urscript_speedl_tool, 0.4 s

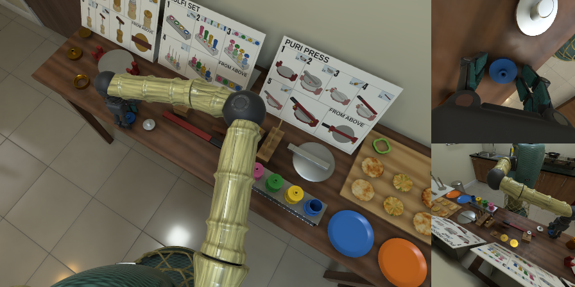R -369 1026 537, -1 100 -1, -22 -1 -97, 70. Base. Camera 1043, -1 93 38, 100 1 0

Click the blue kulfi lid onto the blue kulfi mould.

speedl(in_tool([0.000, -0.001, -0.002, 0.00, 0.00, 0.00]), a=5)
rq_move(159)
set_base([0.000, 0.000, 0.000])
